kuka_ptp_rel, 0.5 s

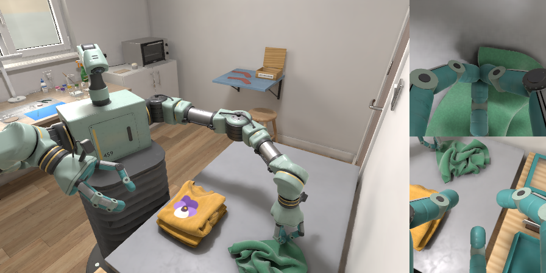R joints 113 59 -83 135 -120 68 -31, 468 -130 1090, 64 53 -56, 33 -85 -42, 45, tips 0 -31 147, 26 15 147, -26 16 147. L joints 92 26 -103 49 -111 93 23, 670 276 805, 7 0 -100, 87 48 7, 2, tips 0 9 143, 7 -2 141, -10 -3 142. Torso joints 252. Base. Camera 907 -240 1483, -67 55 -50, 65 76 -2

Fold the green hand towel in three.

R: GRIP(45.4)
L: PTP_REL {A1 3.96, A2 0.81, A3 -0.71, A4 2.86, A5 0.03, A6 3.55, A7 0.17}
L: GRIP(9.7)
L: SET_thumb({thumb_x 0.0, thumb_y -1.1, thumb_z 0.0})
